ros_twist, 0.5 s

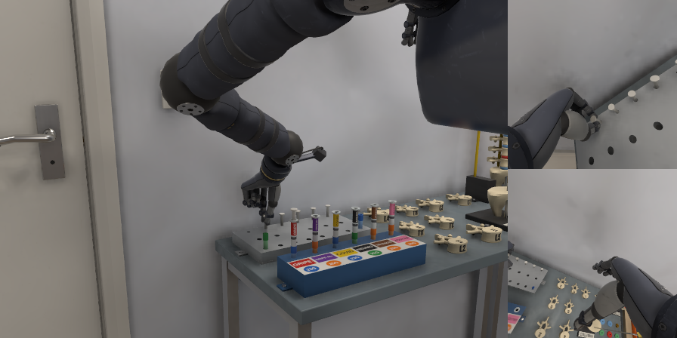R 530 -205 438, 0 0 -100, 100 0 0, 96, tips 15 -12 123, 21 106 124, 4 106 125, -13 107 122, -28 104 102. L 637 131 27, 6 2 -100, -98 -16 -6, 0, tips 15 -38 124, 16 -56 126, 7 -44 67, -10 -41 60, -21 -40 54. Camera -328 466 367, 93 -30 -21, -31 -95 -2

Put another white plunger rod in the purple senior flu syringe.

right_twist: {linear: {x: 0.000, y: 0.000, z: 0.000}, angular: {x: 0.00, y: 0.00, z: 0.00}}
right_gripper: {position: 0.096}
right_thumb: {thumb_x: 0.000, thumb_y: 0.000, thumb_z: 0.000}
right_index: {index_x: 0.000, index_y: 0.000, index_z: 0.000}
right_middle: {middle_x: 0.000, middle_y: 0.000, middle_z: 0.000}
right_ring: {ring_x: 0.000, ring_y: 0.000, ring_z: 0.000}
right_little: {little_x: 0.000, little_y: 0.000, little_z: 0.000}
left_twist: {linear: {x: -0.019, y: -0.003, z: 0.159}, angular: {x: 0.00, y: 0.00, z: 0.00}}
left_gripper: {position: 0.000}
left_thumb: {thumb_x: 0.000, thumb_y: 0.000, thumb_z: 0.000}
left_index: {index_x: 0.000, index_y: 0.000, index_z: 0.000}
left_middle: {middle_x: 0.000, middle_y: 0.000, middle_z: 0.000}
left_ring: {ring_x: 0.000, ring_y: 0.000, ring_z: 0.000}
left_little: {little_x: 0.000, little_y: 0.000, little_z: 0.000}
